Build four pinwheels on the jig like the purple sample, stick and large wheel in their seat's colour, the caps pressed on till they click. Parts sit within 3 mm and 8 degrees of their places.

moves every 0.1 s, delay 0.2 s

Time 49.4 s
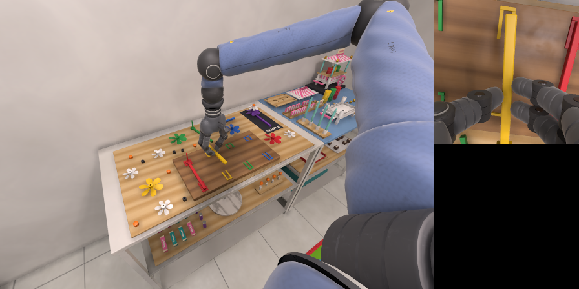C542 R497637390500600501415500447008t500485677i515515678m485516678e599520379 E472541

R500523498
R500509498
hold
hold
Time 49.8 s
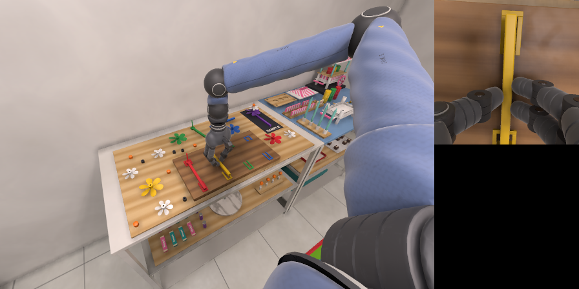C542 R500651388501600500413500451008t500485677i515515678m485516678e600528380 E472541

hold
hold
Ri500496499m500495498
R499500498
hold
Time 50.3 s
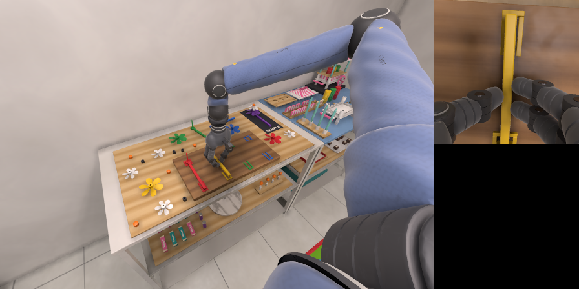C542 R501652388500600500413500451008t500485677i515515678m485516678e600528381 E472541

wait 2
R499501499
R499503498500499500500
R499504498
R500504498
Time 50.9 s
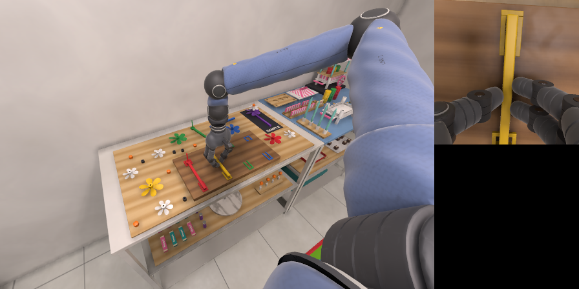C542 R500652388500600500413500451008t500485677i515515678m485515678e600528381 E472541

R500504499e499500500
R500505499
R500504499
hold
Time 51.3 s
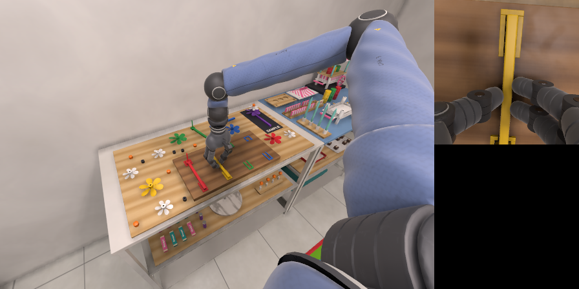C542 R500654388500600500413500450008t500485677i515515678m485515678e599529381 E472541

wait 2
R499501499t500504499i500497499m500497499
Rt500501500i500499500m500499500
Rt500499500i500501500m500501500
R500501499t500498500i500502500m500502500
Rt500496500i500504500m500504500
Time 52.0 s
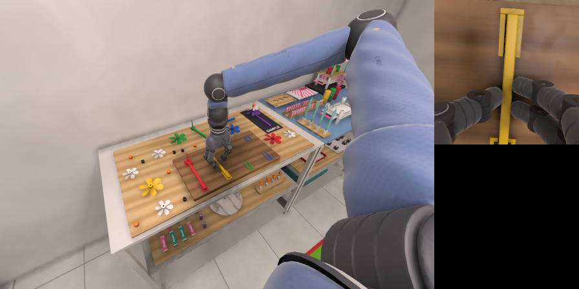C542 R500654388500600500413500450009t500484677i515515678m485515678e599529381 E472541

Rt500495500i500505500m500505500
hold
Rt500496500i500504500m500504500
R499499498t500497500i500504500m500503500
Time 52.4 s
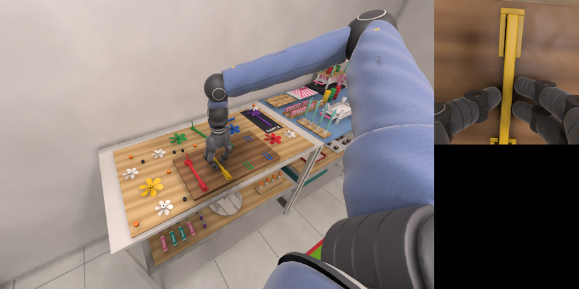C542 R500654388500600500413500450015t500481676i515519678m485519678e599529381 E472541

R499492499m500503500
R499483500500497500500t500498500i500501500m500501500
R498474502500485500500t500499500i500499500m500499500
R496470504500471500500e500479494
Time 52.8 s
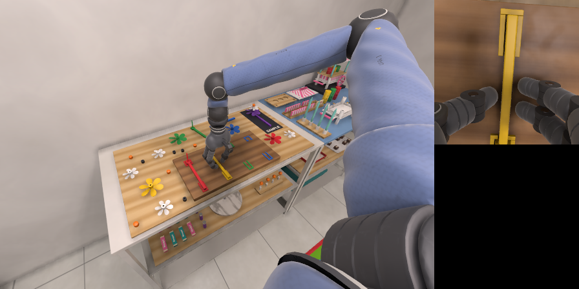C542 R500652388500600500413500450022t500478677i515522678m485522678e600528381 E472541

R493474507500461500500
R493482508500456499500
R493489509500455499500e494491500
R493492509500454500500e494489499
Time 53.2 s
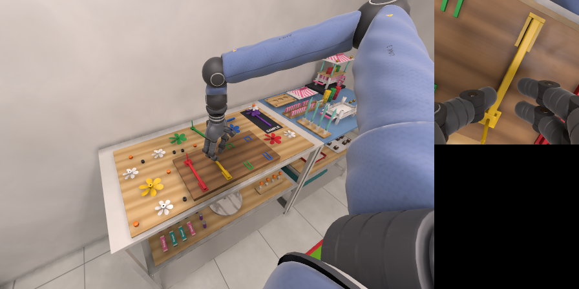C542 R498641391500600500444500417022t500477677i515521678m485521678e600521379 E472541

R494494508499454500500e494490499
R494495508500454500500e494491499
R493496509500454500500
R493497508500454500500
